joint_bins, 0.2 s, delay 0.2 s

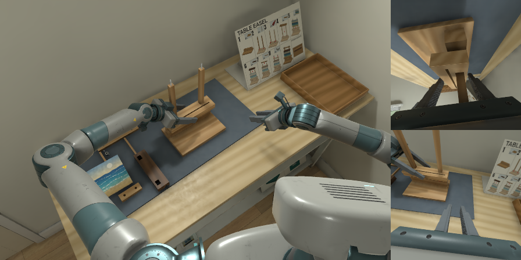R joints 52 45 -62 121 -140 67 -141, 653 -142 170, 60 34 -72, 50 -86 1, 26. L joints 74 42 -97 86 -71 24 -37, 743 122 116, 38 -68 -62, 87 50 -1, 77. Torso joints 775. Base. Camera 9 172 1061, 56 -6 -82, -12 -99 -1

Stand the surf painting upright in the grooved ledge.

128 128 128 128 128 128 128 53 133 143 130 141 130 134 128 153 128 128 128 128
